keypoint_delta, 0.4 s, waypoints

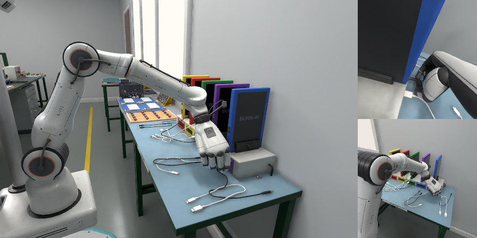R 179 421 700, 24 95 18, 23 12 -97, 0, tips 17 56 154, 26 75 157, 9 63 96, -14 59 85, -30 58 77. Base. Camera 452, 1 30 95, 100 -2 0

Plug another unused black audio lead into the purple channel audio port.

R509502505500499500500499500t510518491i504481489m500500498r500500498l500500499 B500500500
